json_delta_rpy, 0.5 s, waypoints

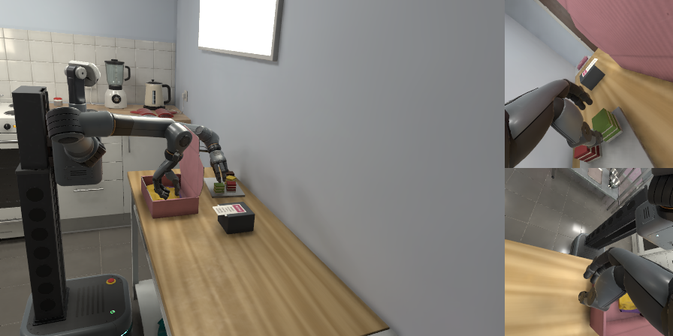R 359 -378 945, 37 -7 -93, -83 42 -36, 26, tips 17 25 123, 25 68 124, 6 68 124, -15 69 121. L 636 -95 881, 18 -31 -94, 8 95 -30, 57, tips 17 -10 124, 27 -84 125, 6 -84 124, -13 -40 66. Base. Camera 137 -1598 1478, 38 87 -32, 92 -37 9

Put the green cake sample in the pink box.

{"right": {"position": {"x": -0.1, "y": 0.4, "z": 0.2}, "grip": 0.27, "thumb": {"thumb_x": 0.2, "thumb_y": -0.4, "thumb_z": 0.0}, "index": {"index_x": 0.1, "index_y": -0.1, "index_z": 0.0}, "middle": {"middle_x": 0.0, "middle_y": -0.7, "middle_z": 0.0}, "ring": {"ring_x": -0.1, "ring_y": -0.1, "ring_z": 0.0}}, "left": {"position": {"x": 1.8, "y": -4.9, "z": -43.0}, "rotation": {"roll": 0.0, "pitch": -0.1, "yaw": 0.0}, "thumb": {"thumb_x": 0.1, "thumb_y": -0.1, "thumb_z": 0.0}, "index": {"index_x": -0.2, "index_y": 0.2, "index_z": 0.0}, "middle": {"middle_x": 0.0, "middle_y": 0.3, "middle_z": 0.0}, "ring": {"ring_x": 0.0, "ring_y": 0.0, "ring_z": 0.1}}, "base": {"forward": 0.1, "left": 0.0, "turn_left": 0.0}}
